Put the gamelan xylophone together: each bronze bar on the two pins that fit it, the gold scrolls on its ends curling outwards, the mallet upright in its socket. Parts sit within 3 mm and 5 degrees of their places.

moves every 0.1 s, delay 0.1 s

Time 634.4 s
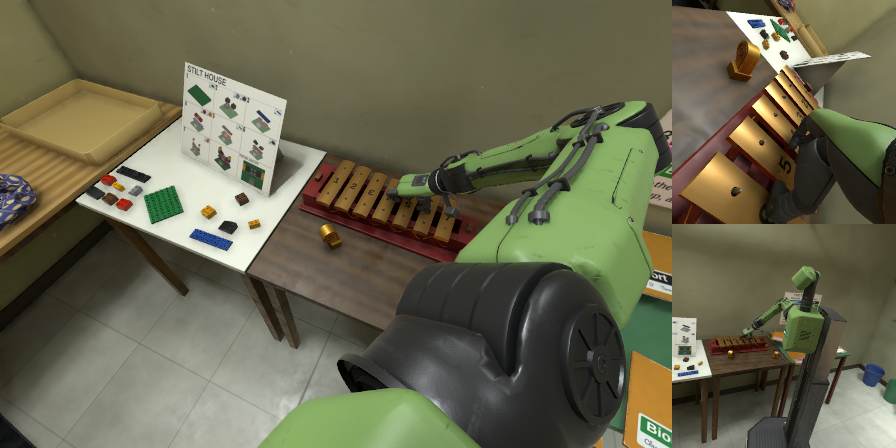C553 R547657390511596524409500542030t517516607i516578607m506544574r490540566e582555326 E454553

R500486499i500499500e500487500
Rt499500500i500499500
hold
hold
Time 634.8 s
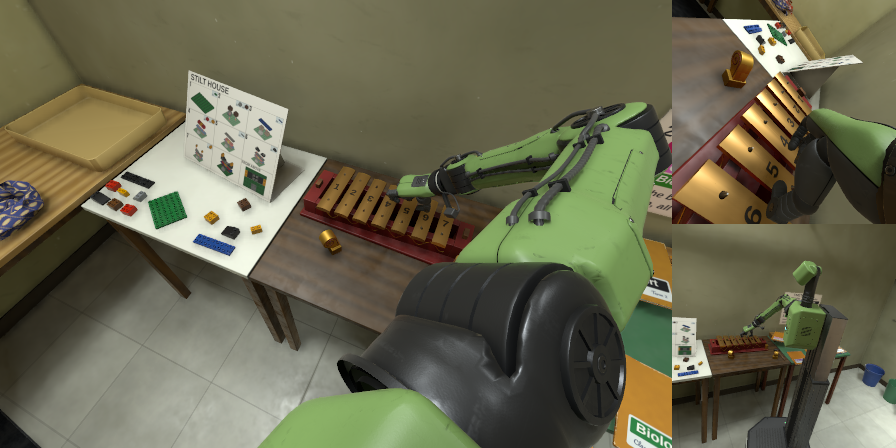C552 R547657390511596524409500542029t516517607i516577607m506544574r490540566e582555326 E454553

hold
hold
Ri500500501
Rt501498505i500504507m500500507
Rt502490514i502514516m499505526
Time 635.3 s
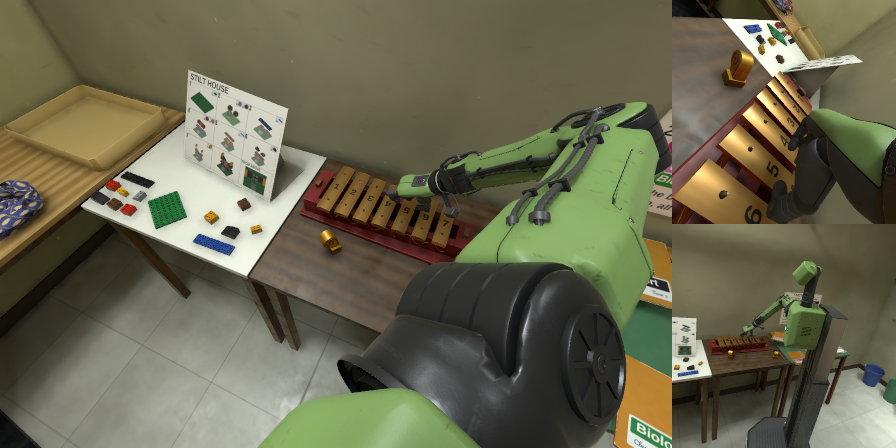C552 R547657390511596524409500542029t516517607i516577608m506544574r490540566e582555326 E454553

Rt501480516i503523515m499530545
Rt497475511i506519509m499552542
Rt498482504i506510502m500551524
Rt499490500i505505500m502536506
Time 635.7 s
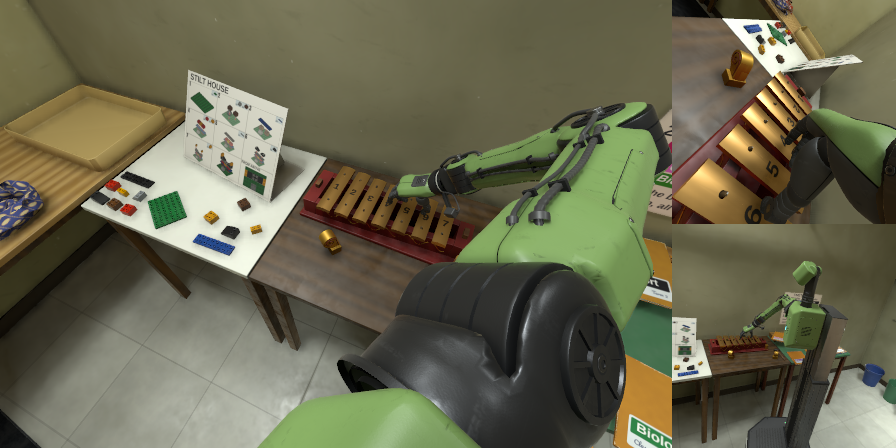C552 R547657390511596524409500542072t517498624i519600625m504569619r490540566e582555326 E454553

Rt500497499m502517500
hold
Ri500501500
R496498500499501501500t500508501i500491501m500494500
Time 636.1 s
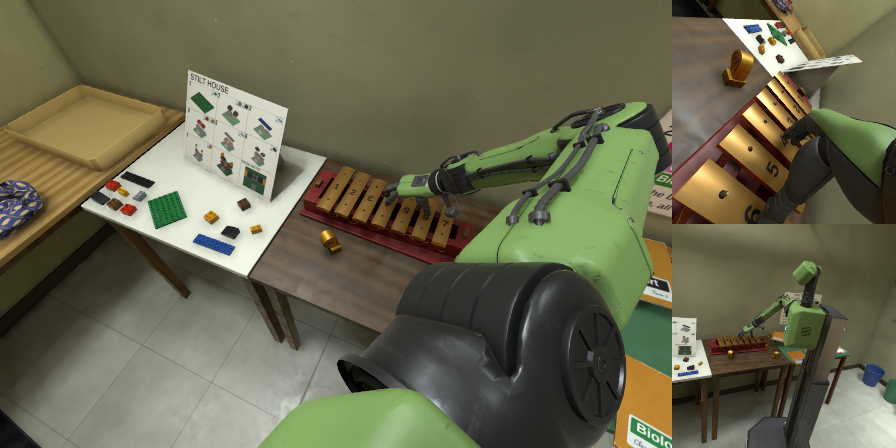C552 R547657390511596524409500542096t515488623i524605624m506605625r490540566e582555326 E454553

R484492501496504503500t500516501i500486501m500488500
R471487502493507505500t500516501i500487500m500488500
R462484499491510507500t500513500i500490500m500488500
R457483496490512509500t500512500i500488500m500488500
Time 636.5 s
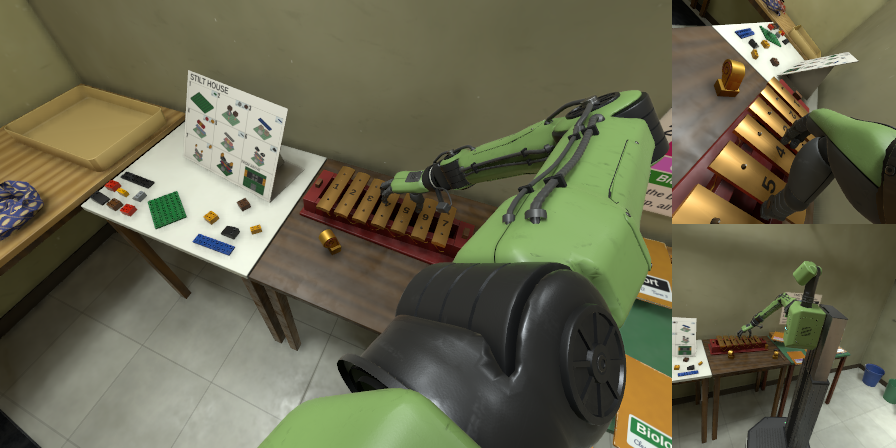C552 R541654391508598518411499547076t515502624i524592625m507595625r490540566e579552329 E454553

R457485491490513509500t500508500i500489500m500488500
R459488488491513509500t500506500i500496500m500495500
R461489485491514509500t500502500i500497500m500495500
R462488484491514509500t500506500i500497500m500498500
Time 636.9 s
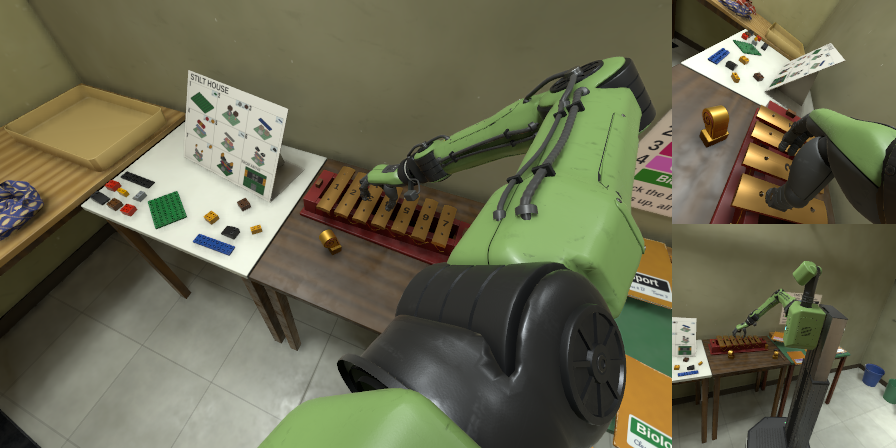C552 R522648387498600503422496563053t515513624i524581625m507582625r490540566e573546334 E454553

R463487483491514508500t500499500i500499500m500499500
R464486482491514508500t500499500m500499500
R465485481491514509500t500498500i500501500
R468485482491513508500
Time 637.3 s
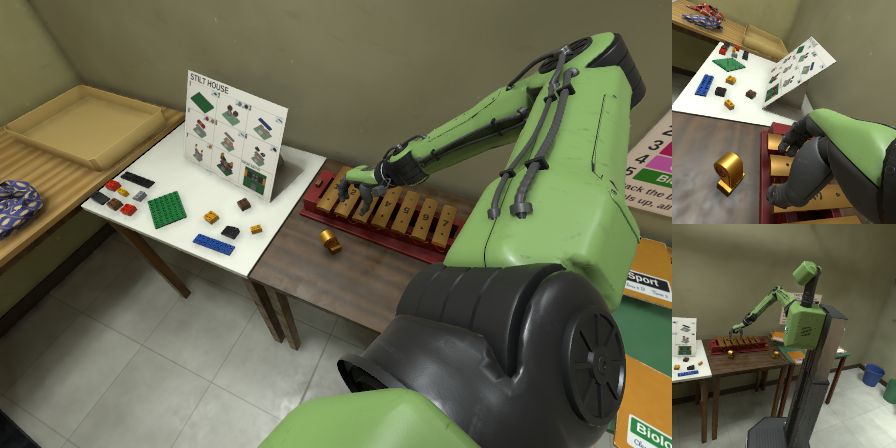C552 R506642379485599492437497578050t515515624i524579625m507580625r490540566e569541337 E454553

R475487485493511507500
R482490489495508505500
R491495494
hold
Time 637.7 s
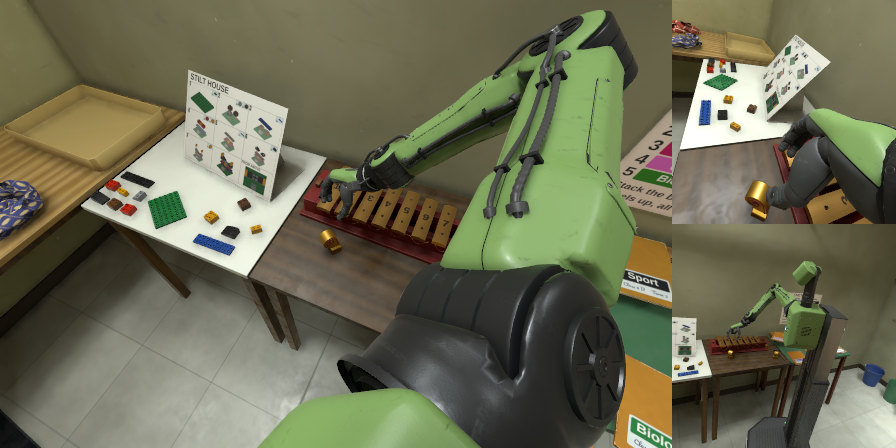C552 R495637373473595485451500587050t515514624i524580625m506580625r490540566e565537339 E454553

R500500500
R500500500
R500501500
R500506500e501507500
R500513500e501514500
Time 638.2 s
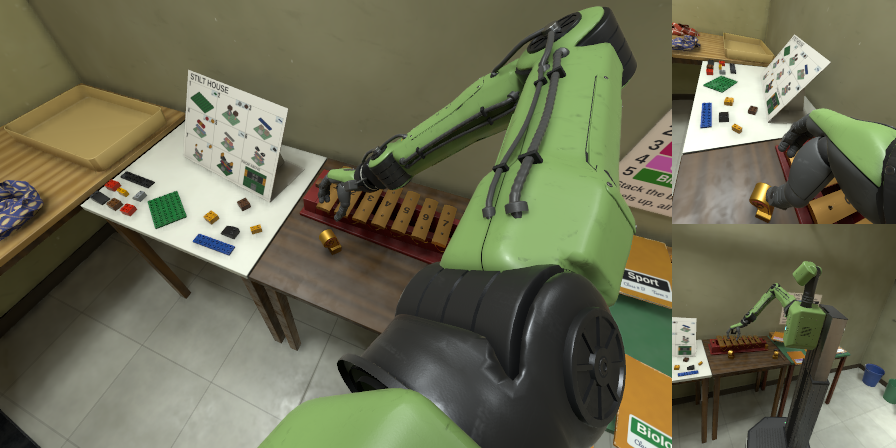C552 R494636372473595485452500588050t515514624i524580625m506580625r490540566e564536339 E454553

R500521500e499519500
R499527500e498521501
R499529500e497522501
R498527501e498522501
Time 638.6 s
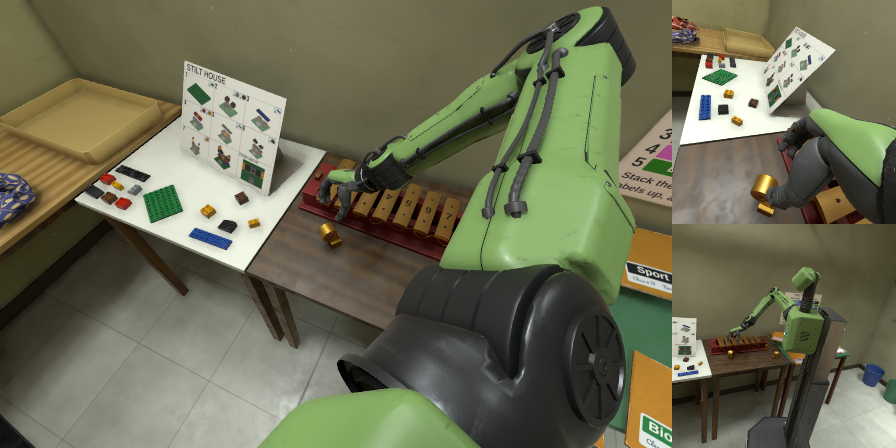C552 R494637372473595484452501588050t515514624i524580625m506580625r490540566e564535339 E454553

R498525501e500522500
R498523501e501523500
R497519501e502523499
R498511500
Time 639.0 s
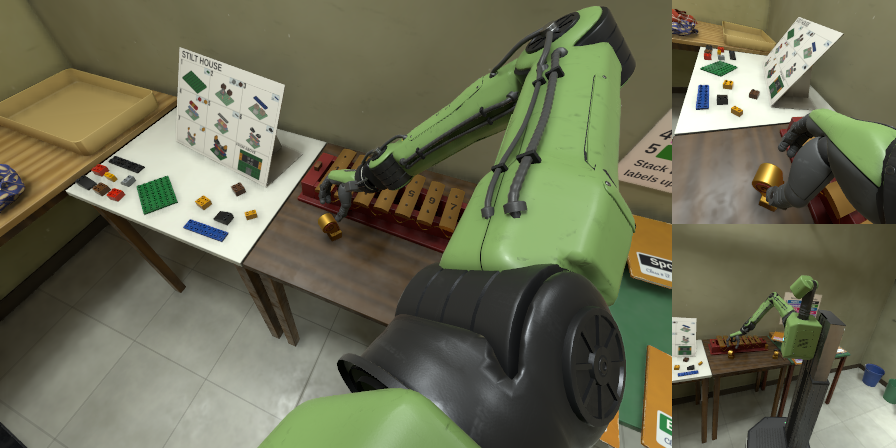C552 R494637372473595485452501588050t515514624i524580625m506580625r490540566e564535340 E454553

hold
hold
hold
R500500500
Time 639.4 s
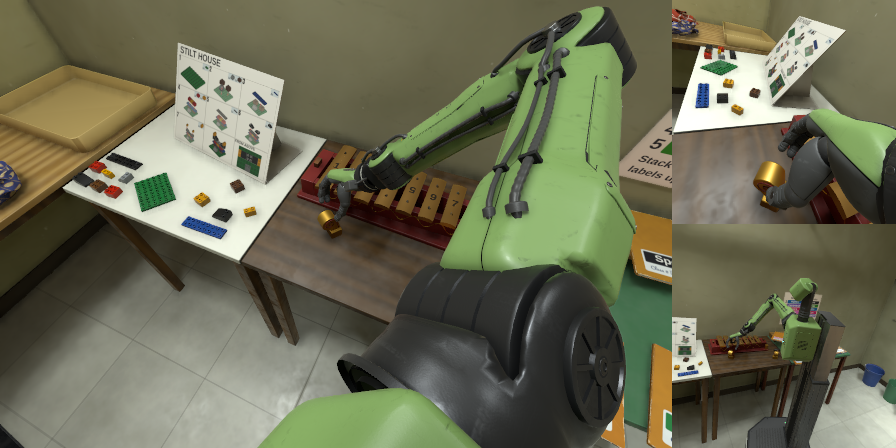C552 R494636372473595485452500588050t515514624i524580625m506580625r490540566e564536340 E454553

hold
R500504500e500504500
R500511500e501512500
R500519500e500518500
